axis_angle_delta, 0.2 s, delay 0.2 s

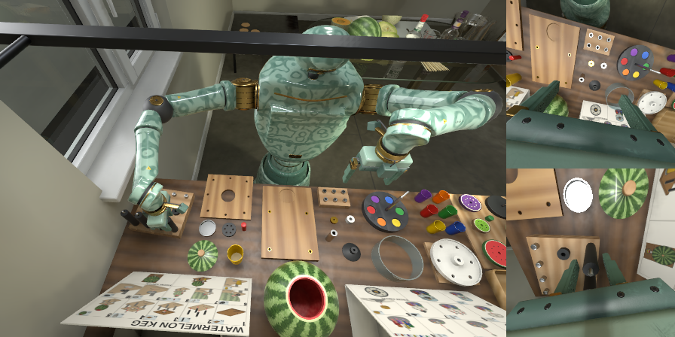R 533 -477 120, 0 -1 -100, 99 15 0, 44. L 453 141 328, 0 0 -100, 0 100 0, 110. Base. Camera 810 -176 877, -56 -2 -83, -5 100 1

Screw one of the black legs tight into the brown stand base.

right position: 0.0 0.0 0.0; rotation: 0.98 -0.22 0.00 0.3; gripper: 0.9
left position: 0.0 0.0 0.0
base: 0.0 0.0 0.0
